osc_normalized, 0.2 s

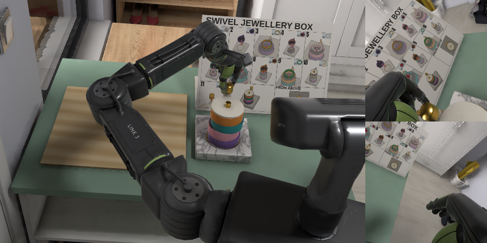R 381 -142 321, 0 0 -100, 100 0 0, 96, tips 15 -12 123, 21 106 124, 4 106 125, -13 107 122, -28 104 102. L 574 252 179, 0 0 -100, -93 36 0, 13, tips 15 -28 124, 15 -69 125, 7 -44 64, -10 -41 57, -22 -41 52. Base. Camera -504 105 951, 74 19 -65, 30 -95 7

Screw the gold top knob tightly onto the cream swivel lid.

[0.000, 0.000, 0.000, 0.000, 0.000, 0.000, -1.00, 0.000, 0.000, 0.000, 0.000, 0.000, 0.000, 0.000, 0.000, 0.000, 0.000, 0.000, 0.000, 0.000, 0.000, 0.000, 0.000, 0.000, 0.000, 0.004, 0.005, 0.594, 0.76, 0.000, 0.000, 0.000, -0.001, 0.008, -0.001, 0.000, 0.000, 0.000, 0.000, 0.000, 0.000, 0.000, 0.000, 0.000, 0.000, 0.000, 0.000]
